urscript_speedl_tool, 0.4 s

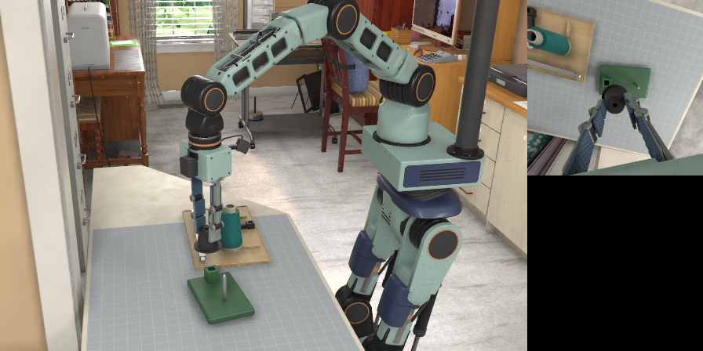R -106 624 1180, 0 100 1, 67 1 -75, 37. Base. Camera 791, 1 39 92, 100 -2 0

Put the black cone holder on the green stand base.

speedl(in_tool([-0.045, 0.053, 0.053, 0.00, 0.00, 0.00]), a=5)
rq_move(204)
set_base([0.000, 0.000, 0.000])
